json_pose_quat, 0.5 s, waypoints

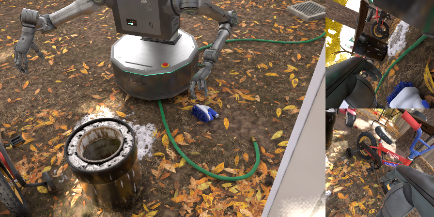R 566 -452 397, 0 0 -100, 100 0 0, 114, tips 18 -13 147, 25 124 148, 5 125 149, -15 125 145, -33 123 122. L 240 399 139, 49 31 -81, -82 49 -30, 76, tips 18 -9 148, 28 -103 149, 7 -103 149, -12 -48 79, -25 -47 71. Camera 1436 763 1205, -65 -34 -68, -40 91 -7
{"right": {"position": [0.566, -0.452, 0.397], "rotation": [0.001, -0.707, -0.707, 0.001], "gripper": 0.114, "thumb": [0.018, -0.013, 0.147], "index": [0.025, 0.124, 0.148], "middle": [0.005, 0.125, 0.149], "ring": [-0.015, 0.125, 0.145], "little": [-0.033, 0.123, 0.122]}, "left": {"position": [0.240, 0.399, 0.139], "rotation": [0.306, -0.503, 0.808, 0.003], "gripper": 0.076, "thumb": [0.018, -0.009, 0.148], "index": [0.028, -0.103, 0.149], "middle": [0.007, -0.103, 0.149], "ring": [-0.012, -0.048, 0.079], "little": [-0.025, -0.047, 0.071]}}

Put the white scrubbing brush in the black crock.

{"right": {"position": [0.567, -0.452, 0.397], "rotation": [0.000, -0.707, -0.707, 0.001]}, "left": {"position": [0.229, 0.393, 0.132], "rotation": [0.303, -0.496, 0.814, 0.016], "thumb": [0.018, -0.008, 0.148]}}
